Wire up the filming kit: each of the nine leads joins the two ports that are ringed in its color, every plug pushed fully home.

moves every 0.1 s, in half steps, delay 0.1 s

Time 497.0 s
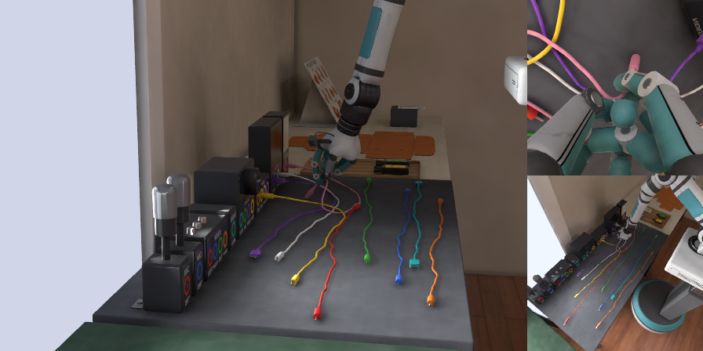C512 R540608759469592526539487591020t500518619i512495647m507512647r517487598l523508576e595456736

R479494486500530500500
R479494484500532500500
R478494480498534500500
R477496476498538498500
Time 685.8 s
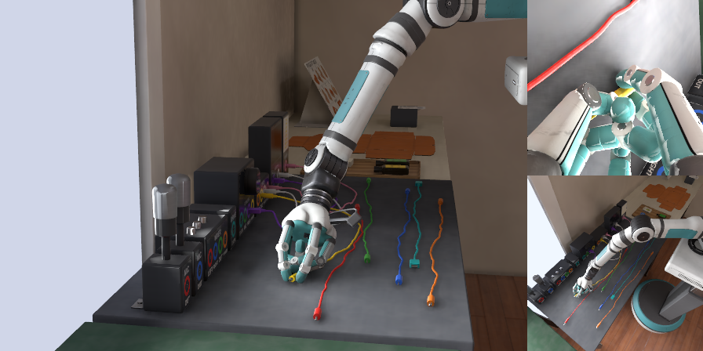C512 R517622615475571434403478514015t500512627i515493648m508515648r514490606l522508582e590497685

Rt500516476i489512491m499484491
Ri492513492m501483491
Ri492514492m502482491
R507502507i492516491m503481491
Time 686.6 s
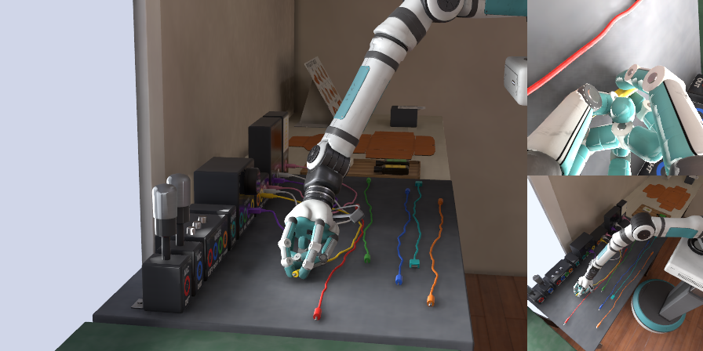C512 R520619617475572435403479514015t500513627i516493646m509514646r514490606l522508582e590492685

R562444527506510497500
R567448532506512497500
R573454539506514497500
R578458546507516497500
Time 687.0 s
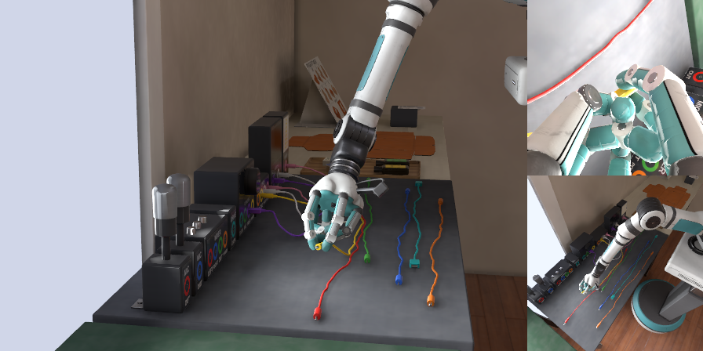C512 R534606623470575440405480522015t500513627i516493646m509514646r514490606l522508582e598468685

R583464551507518497500
R586468555507520495500
R585472561507522495500
R584474568507524493500
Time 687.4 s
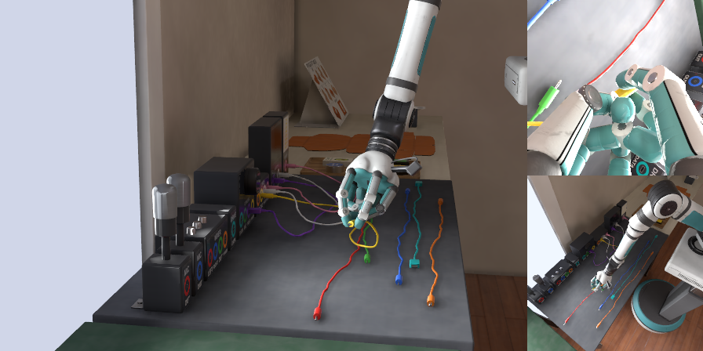C512 R549600633465578448408481533015t500513627i516493646m509514646r514490606l522508582e604456686

R579480575507528493500
R572484580505532493500
R560490582502536491500
R551494584502536491500
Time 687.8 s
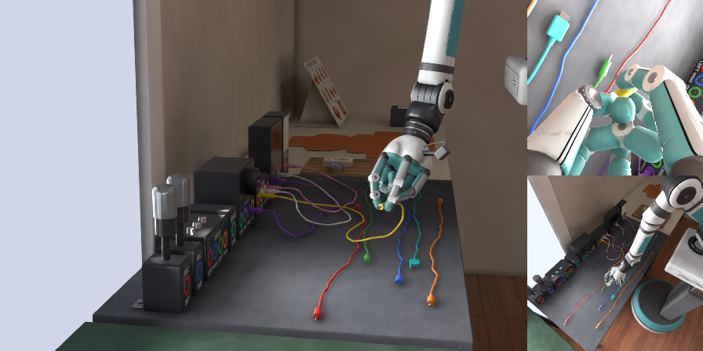C512 R567595652459582461417484553015t500513627i516493646m509514646r514490606l522508582e613443689

R540500584500536492500
R532504582499536492500
R521506579499538492500
R511506577497538494500
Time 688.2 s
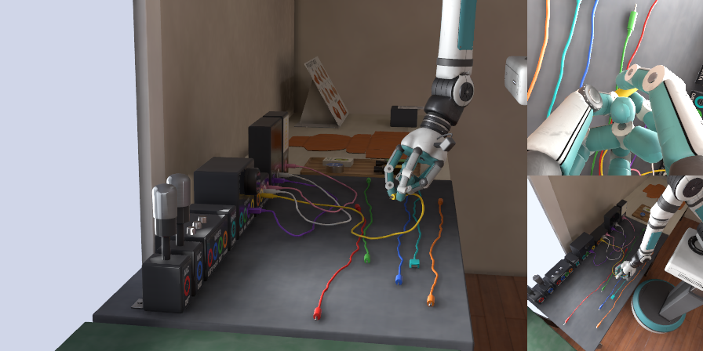C512 R575595668456585471431489572015t500513627i516493646m509514646r514490605l522508582e614441693

R498510574493536495500
R487512572493536497500
R473514570491536498500
R460516567490536500500
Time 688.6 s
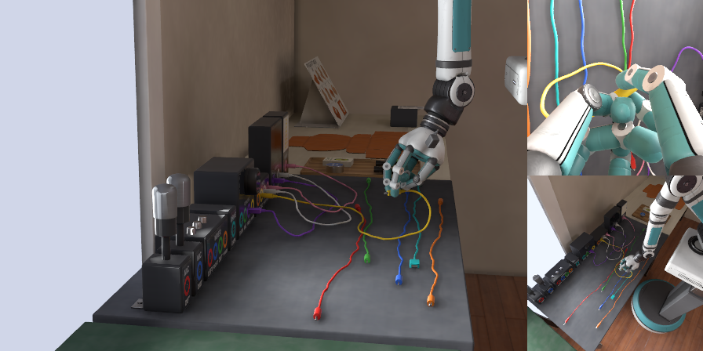C512 R573598686452585481456495590015t500513627i516493646m509514646r514490605l522508582e607443701

R441518564489534504500
R430522560489532506500
R419524554489530508500
R411524545492524510500
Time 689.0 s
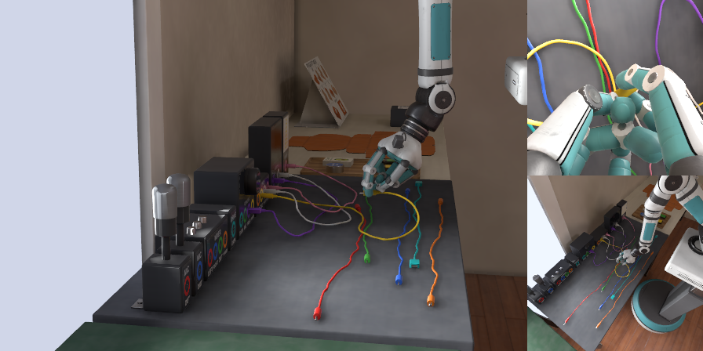C512 R559603699445583486480503598016t500513627i516493646m509514646r514490605l522508582e599450711

R407522534494516509500
R405522524496510509500
R410520519496508509500
R417516516497506507500
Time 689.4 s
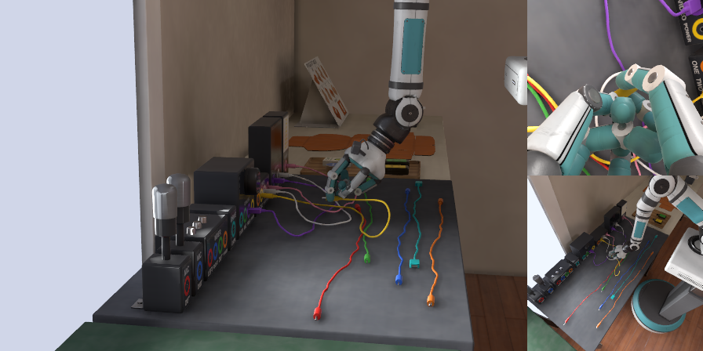C512 R541608706440579489490507599016t500513626i516493646m509514646r514490605l522508582e594457715

R425512514499504504500
R431510511498502502500
R435508510
R439506510
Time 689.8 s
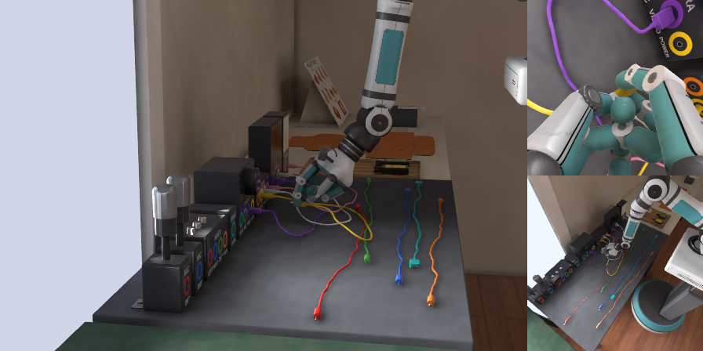C512 R521612709437577489494508599016t500513627i516493646m509514646r514490605l522508582e589466718

R447506508500500498500
R456506506
R476502504
R494498501
